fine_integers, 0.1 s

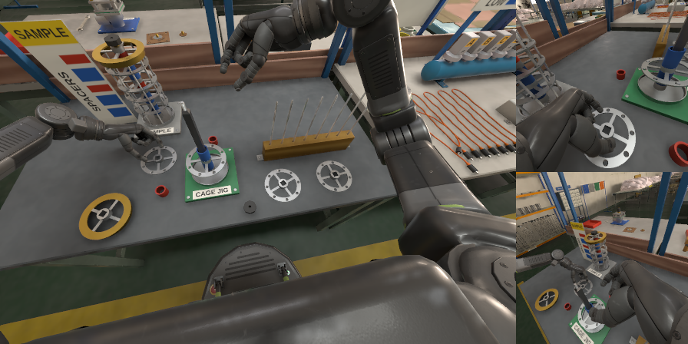R 456 -29 342, -26 66 -70, 93 36 0, 29, tips 15 16 125, 15 77 125, 6 43 74, -10 40 66, -22 39 60. L 543 269 48, -34 -37 -87, -73 68 0, 36, tips 15 -12 124, 15 -82 126, 7 -44 74, -10 -40 66, -22 -39 60. Base. Head -11 53. Camera 125 -12 539, 48 -11 -87, -19 -98 2
45603,-2949,34247,-13700,-20032,-5684,2885,1529,1635,12463,1490,7698,12528,597,4343,7384,-1008,4011,6604,-2160,3867,5955,54272,26943,4786,10522,-24288,2863,3606,1458,-1180,12437,1501,-8174,12564,662,-4399,7427,-1022,-3981,6598,-2172,-3910,5972,0,0,0,-1898,9301

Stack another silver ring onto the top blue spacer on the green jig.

43889,-8661,34200,-13665,-20038,-5650,2897,1537,1565,12482,1488,7719,12518,570,4364,7365,-1016,4018,6579,-2109,3919,5918,54266,26929,4800,10523,-24290,2860,3646,1470,-1146,12438,1503,-8193,12565,663,-4379,7382,-1027,-3985,6583,-2102,-3912,5904,1,10,1,-1898,9302
